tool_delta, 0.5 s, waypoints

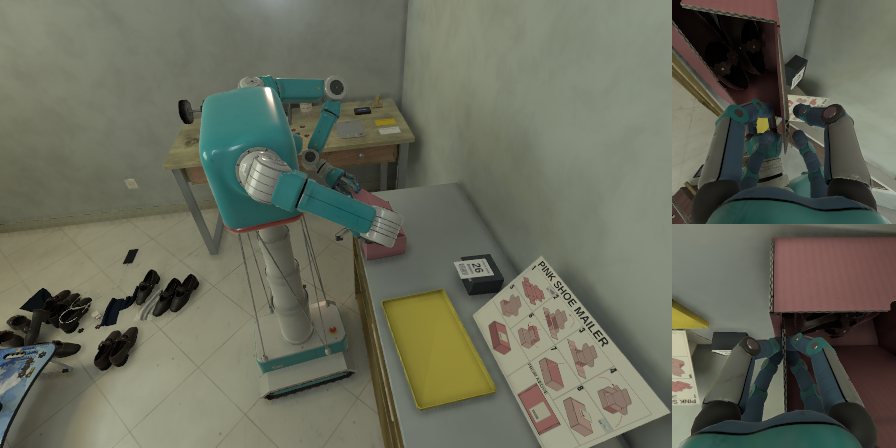R 88 901 920, 66 74 14, 38 -49 78, 3, tips 0 -8 122, 8 0 122, 0 8 122, -8 0 122. L 20 795 1050, 77 48 -43, 61 -35 71, 34, tips 0 23 123, 24 0 123, 0 -24 123, -24 0 123. Base. Camera 1842, -4 67 74, 100 6 0

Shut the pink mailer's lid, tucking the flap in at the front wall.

R500499501500501500497t500510494i490498494m501489494r510498495 L486485513500500500490t500499500i499500500m500502500r502500500 B500500500
